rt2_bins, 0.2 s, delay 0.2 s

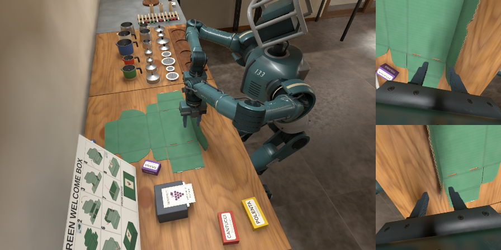R 370 -131 878, 13 -8 -99, 99 1 13, 50. L 423 94 885, 9 2 -100, -100 0 -9, 50. Base. Camera 574 838 1685, -12 -67 -73, -98 20 -2

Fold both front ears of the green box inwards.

0 124 115 127 124 131 127 140 109 148 122 130 128 128 140 128 128 128
